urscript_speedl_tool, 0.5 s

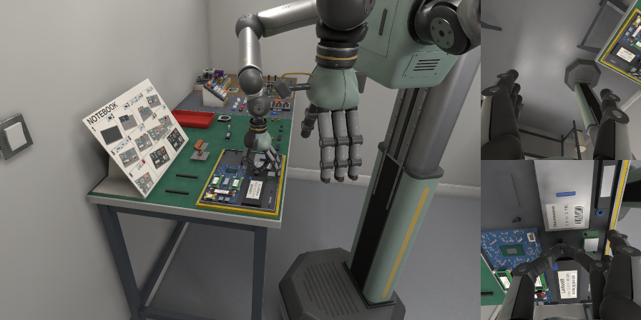R 60 581 900, 1 100 0, 98 -1 -19, 2, tips 0 -9 145, 23 78 145, 0 11 146, -23 78 145. L 143 261 467, 0 100 0, -17 0 98, 126, tips 0 76 145, 23 -74 147, 0 -74 147, -23 -74 147. Base. Camera 620, 0 52 85, 100 0 0

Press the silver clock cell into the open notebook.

speedl(in_tool([-0.001, 0.000, 0.010, 0.00, 0.00, 0.00]), a=5) # right
rq_move(255) # right
set_thumb([0.000, 0.000, 0.000]) # right
set_index([0.000, 0.000, 0.000]) # right
set_middle([0.000, 0.000, 0.000]) # right
set_ring([0.000, 0.000, 0.000]) # right
speedl(in_tool([0.000, 0.001, 0.000, 0.00, 0.00, 0.00]), a=5) # left
rq_move(0) # left
set_thumb([0.000, 0.000, 0.000]) # left
set_index([0.000, 0.000, 0.000]) # left
set_middle([0.000, 0.000, 0.000]) # left
set_ring([0.000, 0.000, 0.000]) # left
set_base([0.000, 0.000, 0.000])
